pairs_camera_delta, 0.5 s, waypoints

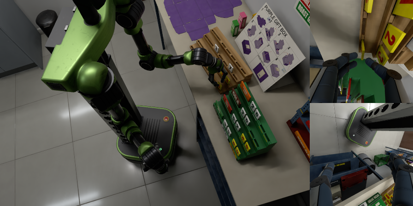R 31 290 1300, 5 -5 100, -44 -90 -3, 126, tips 0 -75 146, 12 74 147, -12 74 147. L 372 -122 1424, 34 68 65, 90 -44 -2, 18, tips 0 18 145, 12 -17 147, -12 -17 147. Base. Camera 2210, -15 -44 -89

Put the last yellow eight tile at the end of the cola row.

R: position x=+0 y=+0 z=+0 rotation rx=-0.1 ry=+0.0 rz=+0.0 middle middle_x=+0 middle_y=+0 middle_z=+0 | L: position x=+5 y=+10 z=+20 grip=-1 thumb thumb_x=+0 thumb_y=+0 thumb_z=+0 index index_x=+0 index_y=+0 index_z=+0 middle middle_x=+0 middle_y=+0 middle_z=+0 | base forward=+0 left=+0 turn_left=+0.0
